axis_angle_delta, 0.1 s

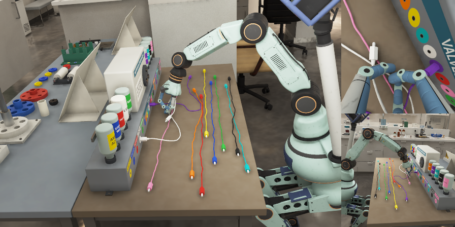R 607 -76 26, 39 17 -91, 52 -85 6, 14, tips 0 -14 143, -10 -6 126, -16 9 146. Base. Camera 403 1345 767, 11 -88 -47, -99 -8 -9

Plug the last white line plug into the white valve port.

position: 0.0 0.0 1.3; gripper: 1.4; thumb: 0.0 0.0 0.0; index: 0.1 0.1 0.1; middle: 0.0 0.0 0.0
